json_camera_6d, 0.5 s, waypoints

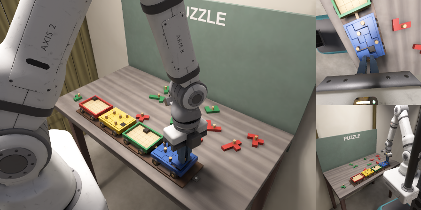R 74 148 676, 3 81 58, 85 -33 42, 8. Base. Camera 589, -3 -81 -58
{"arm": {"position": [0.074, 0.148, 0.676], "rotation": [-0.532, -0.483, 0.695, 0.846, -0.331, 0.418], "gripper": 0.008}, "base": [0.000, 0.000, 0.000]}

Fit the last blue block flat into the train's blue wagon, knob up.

{"arm": {"position": [0.075, 0.159, 0.683], "rotation": [-0.532, -0.483, 0.695, 0.846, -0.331, 0.417], "gripper": 0.000}, "base": [0.000, 0.000, 0.000]}
